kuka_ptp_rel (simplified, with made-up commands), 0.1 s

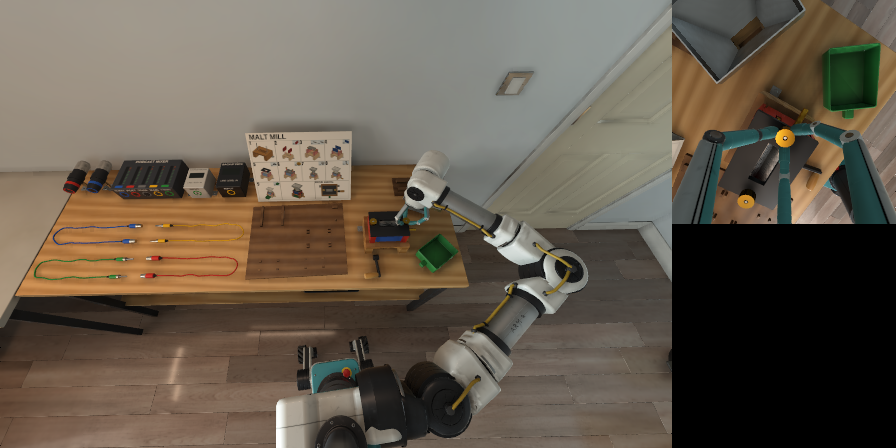R joints 111 62 -94 111 99 -95 -124, 570 -329 149, 0 0 -100, -99 12 0, 19, tips 0 -15 199, 16 8 199, -13 8 199. Torso joints 253. Base. Camera 153 -17 978, 47 -6 -88, -13 -99 0

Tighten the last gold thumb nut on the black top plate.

PTP_REL {A1 0.66, A2 -0.09, A3 -1.10, A4 -0.02, A5 0.19, A6 0.57, A7 12.46}
GRIP(4.0)
SET_torso({t1 1.2})
